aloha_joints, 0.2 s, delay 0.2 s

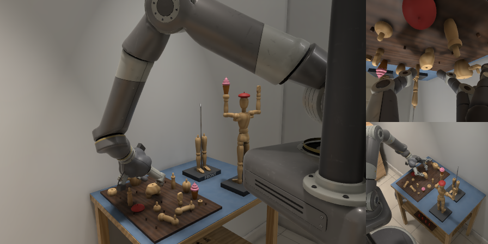R joints -57 54 -13 97 -60 55 33, 565 272 78, 44 -52 -73, 78 62 3, 48, tips 0 -37 176, 30 125 157, 0 35 178, -30 123 159. Torso joints 791. Camera -278 472 454, 91 -36 -19, -37 -93 -3
[-1.002, 0.936, -0.232, 1.691, -1.048, 0.965, 0.574, 0.32, 0.000, -0.037, 0.176, 0.030, 0.125, 0.157, 0.000, 0.035, 0.178, -0.030, 0.123, 0.159, 0.791]

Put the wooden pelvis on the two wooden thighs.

[-1.010, 0.982, -0.238, 1.682, -1.058, 0.930, 0.623, 0.32, 0.000, -0.038, 0.176, 0.030, 0.125, 0.157, 0.000, 0.034, 0.178, -0.030, 0.125, 0.156, 0.791]
